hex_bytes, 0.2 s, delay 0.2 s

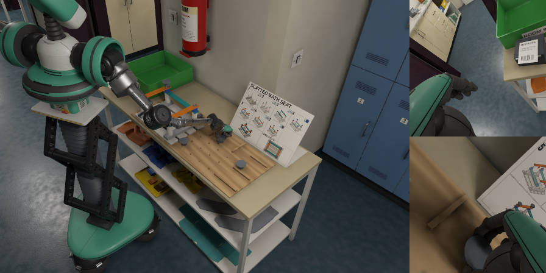R 111 1194 1385, 0 100 0, 59 0 81, 31, tips 15 22 125, 24 70 126, 7 65 125, -10 40 66, -21 39 59. L -823 889 1700, 0 100 -1, -34 0 -94, 96, tips 15 12 123, 21 -106 124, 4 -106 125, -13 -107 122, -28 -104 102. Base. Camera 1220, 1 65 76, 100 -2 0

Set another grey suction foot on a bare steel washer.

8017FF759800800800DA48008008007F97EC8038007F480A8017FF7E07FA8017E2800800800800800800000800800800800800800800800800800800800800800800800800800
